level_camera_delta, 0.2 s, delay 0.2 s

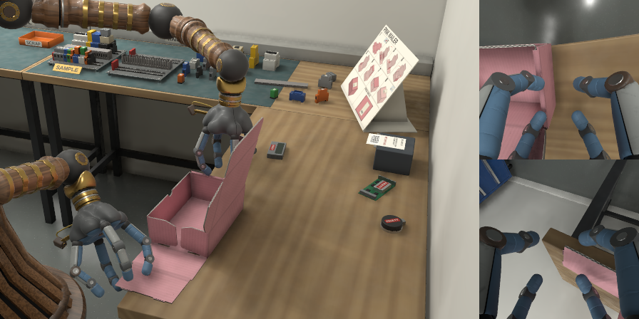R -237 832 945, 47 64 -61, 82 -6 58, 90, tips 0 -54 179, 54 0 178, 0 55 179, -55 0 179. L -24 762 1317, -6 99 -15, -35 12 93, 68, tips 0 43 179, 44 0 179, 0 -45 179, -44 1 179. Base. Camera 1707, 1 49 87, 100 -2 0

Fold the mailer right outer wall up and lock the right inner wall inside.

R511467487510497494499t500501500i500500500m500500500r500500500 L500513501503500499510t500500500i499507502m499490503r500500500 B500500500
